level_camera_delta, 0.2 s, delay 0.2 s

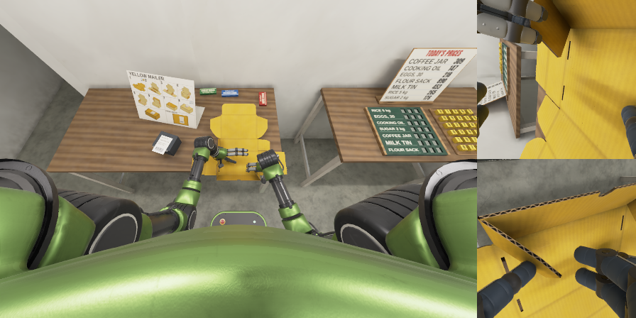R 81 827 305, -46 87 19, -89 -46 1, 36, tips 0 -28 146, 12 25 146, -12 25 146. L 4 829 379, 89 45 2, -45 89 -1, 126, tips 0 73 147, 12 -73 147, -12 -73 146. Base. Head 0 66. Camera 910, 0 91 41, 100 0 0

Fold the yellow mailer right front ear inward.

R469524484500496489504t500497501i500501500m500501500 L499509499500500499500t500525485i500500500m500500500 B500500500
